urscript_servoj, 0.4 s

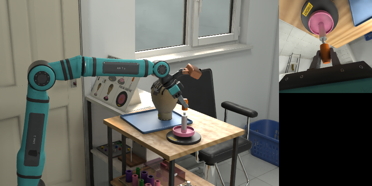R joints 14 4 91 -10 50 16, 798 -215 181, 52 -26 -81, 45 90 0, 29. Camera -309 -1720 817, 47 83 -30, 87 -49 0
servoj([0.2463, 0.0698, 1.5923, -0.1687, 0.8688, 0.2832])
rq_move(189)

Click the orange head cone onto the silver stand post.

servoj([0.2498, 0.0674, 1.6230, -0.1645, 0.8309, 0.2860])
rq_move(255)
